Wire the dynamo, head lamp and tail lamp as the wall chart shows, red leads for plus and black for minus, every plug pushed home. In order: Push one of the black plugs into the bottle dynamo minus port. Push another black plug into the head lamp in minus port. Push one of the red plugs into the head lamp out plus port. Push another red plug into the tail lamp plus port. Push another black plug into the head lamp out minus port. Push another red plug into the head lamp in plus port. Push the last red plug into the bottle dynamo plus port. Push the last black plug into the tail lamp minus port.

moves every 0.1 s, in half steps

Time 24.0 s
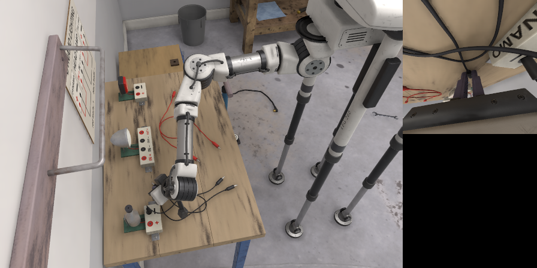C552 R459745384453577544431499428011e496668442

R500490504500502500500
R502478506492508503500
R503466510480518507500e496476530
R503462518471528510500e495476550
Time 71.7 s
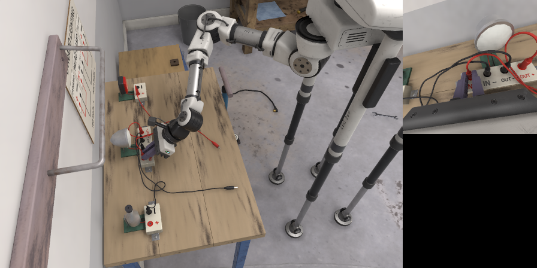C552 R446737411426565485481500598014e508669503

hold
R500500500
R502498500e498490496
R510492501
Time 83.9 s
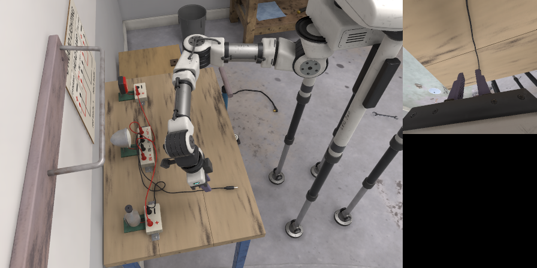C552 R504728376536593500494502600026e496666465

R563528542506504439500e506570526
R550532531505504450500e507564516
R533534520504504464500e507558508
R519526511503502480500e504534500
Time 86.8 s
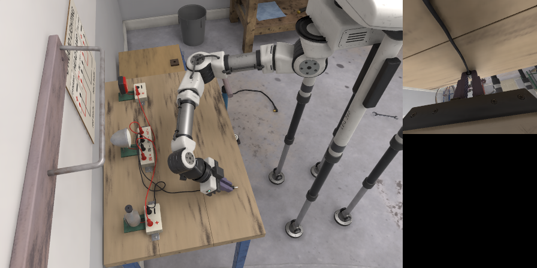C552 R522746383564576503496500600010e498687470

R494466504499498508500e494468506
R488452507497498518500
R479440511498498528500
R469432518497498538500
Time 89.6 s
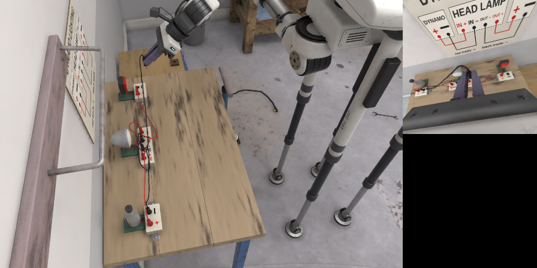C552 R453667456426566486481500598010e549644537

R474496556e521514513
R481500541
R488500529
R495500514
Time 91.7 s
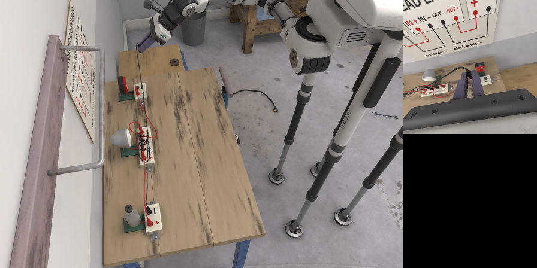C552 R443684491426566486482500598010e563662545

R485572541e510542505
R484572537
R482574531
R482576527
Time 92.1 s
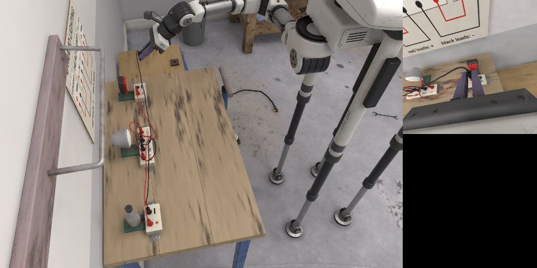C552 R440696498426565486482500598010e564671545

R479578523e498544496
R479578519e494540494
R479578513e489538493
R477576510e487542491
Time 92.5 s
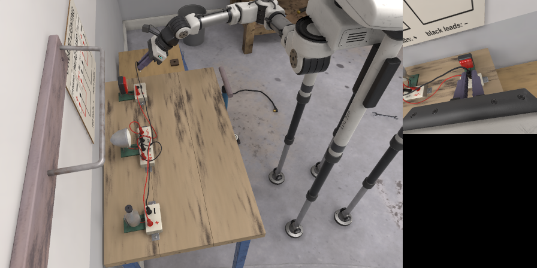C552 R436712501426566486482500598010e563679544

R474570506e483538489
R476564504e483534489
R478550501e483528489
R482540499e485520491
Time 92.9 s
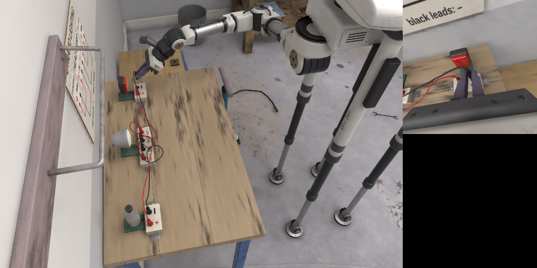C552 R430726502426566486482500598010e560686542

R488526499
R494518498
hold
R498502500
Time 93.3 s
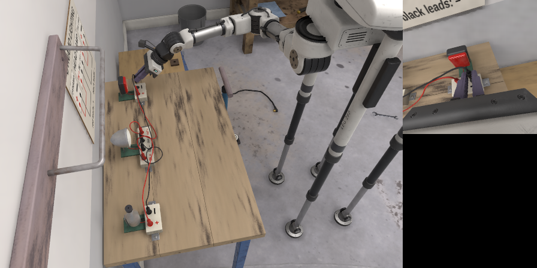C552 R429729502426566486482500598010e558688541

hold
hold
R500498500
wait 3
R500498500
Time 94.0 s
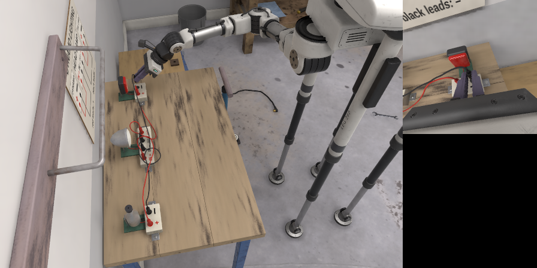C552 R429729502426566486482500598010e558688541

hold
hold
hold
R500510502
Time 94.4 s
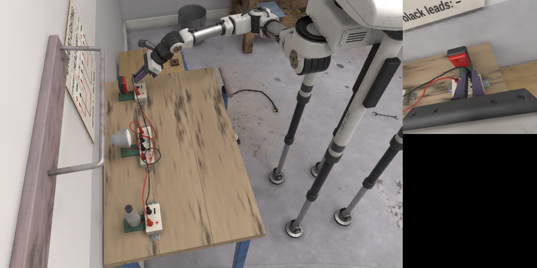C552 R429729502426566486482500598010e558688541

R498518502
R498524502
R500520500
R500518500
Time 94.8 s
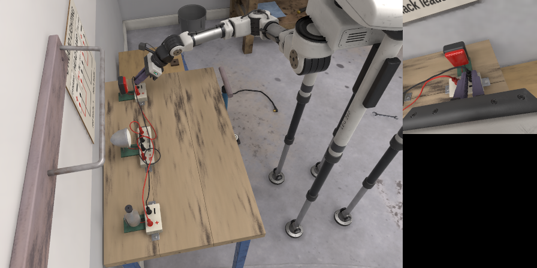C552 R429733502426565486482500598010e558691540

R500516500
R500516500
R500514500
R500512502
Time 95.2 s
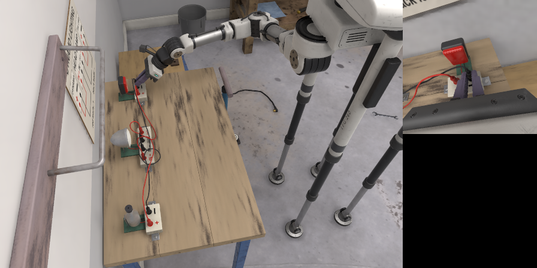C552 R429735502425565486482500598010e558692540

hold
hold
hold
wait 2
R500512502
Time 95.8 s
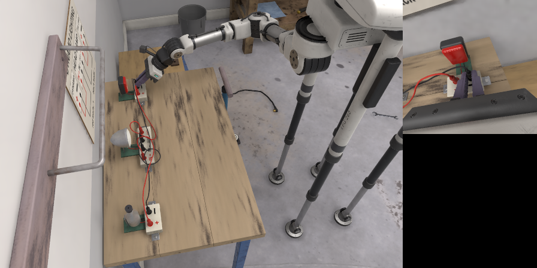C552 R429736502426565486482500598010e558693540

R500520502
R500528502
R500532502e498506498
R500534502
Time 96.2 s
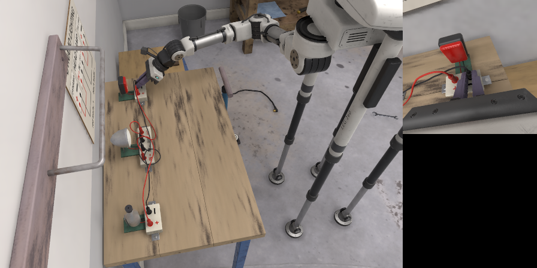C552 R429737502424564485481500598010e559695539

R498524502
R498512502
R498500502
R498498502
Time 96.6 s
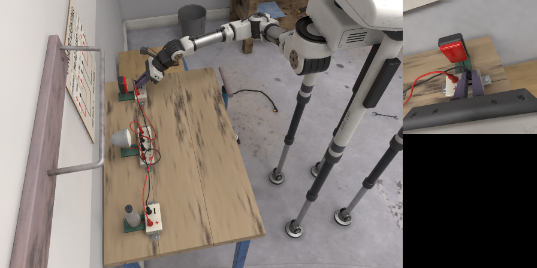C552 R429737502426565486481500598010e559694539

hold
R498496502
hold
hold
R498496502500500502523
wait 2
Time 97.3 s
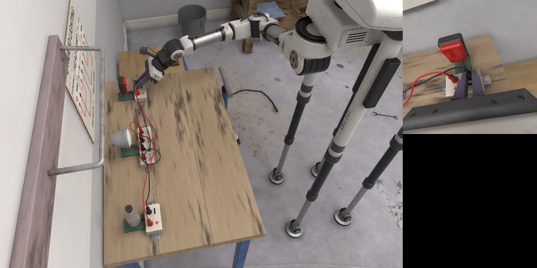C552 R429737502426566486481501598010e558693540

hold
hold
hold
hold
hold
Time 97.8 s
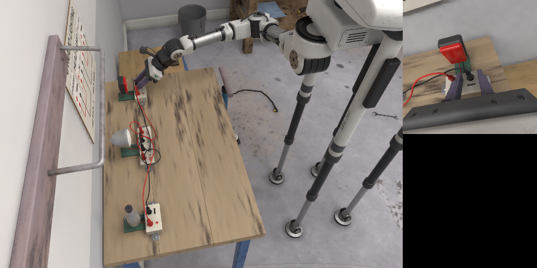C552 R429737502426565486482500598033e558693540

R504498500
R512492501
R524478504
R538460505
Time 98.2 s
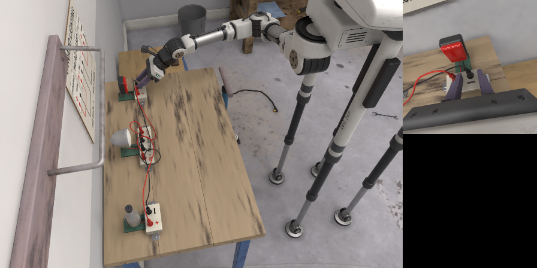C552 R430736502426565486482500598033e561693540

R553440509e547464521
R565422510e558450524
R567408512
R563402510
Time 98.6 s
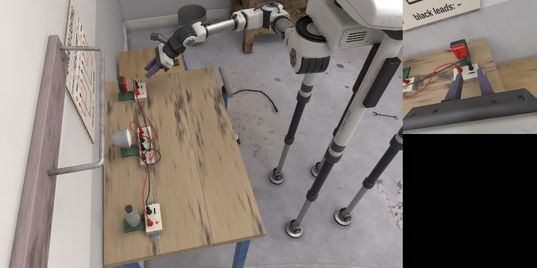C552 R443721504425565486482500598033e572684545

R553406509
R543416507e535446510
R530436504
R520456501
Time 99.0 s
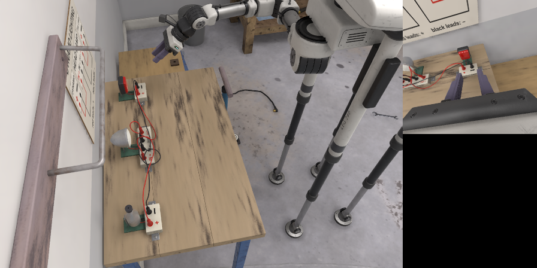C552 R452704506425565486482500598033e580675547

R510476501
hold
hold
hold
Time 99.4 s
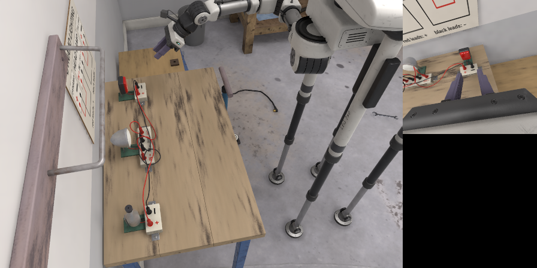C552 R453701506426565486482500598033e581673547

hold
hold
hold
hold
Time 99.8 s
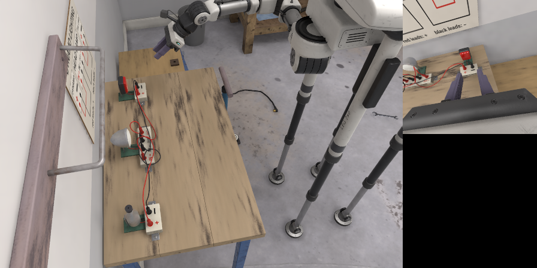C552 R453701506425565486482500598033e581673547

hold
hold
hold
hold
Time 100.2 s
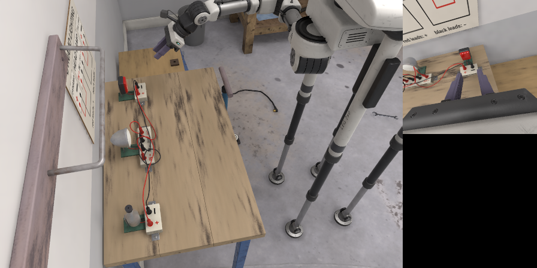C552 R453701506425565486482500598033e581673547

done
